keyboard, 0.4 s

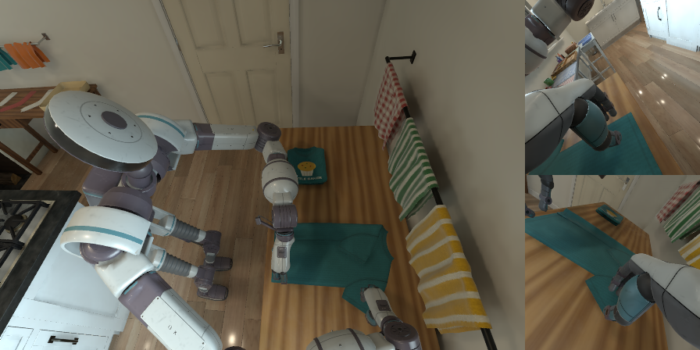R 252 1041 143, -2 100 1, 8 -1 100, 34, tips 21 31 153, 30 86 154, 6 86 155. L -49 1033 289, 0 100 0, 8 0 100, 34, tips 21 -31 153, 30 -85 155, 6 -85 155. Base. Camera 1886, -10 81 58, 99 12 0

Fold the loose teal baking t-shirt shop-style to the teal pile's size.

R> d15 f10 w2 thumb 0 -1 0 index 0 -1 1 middle -1 -1 0 L> a16 f11 s19 x1
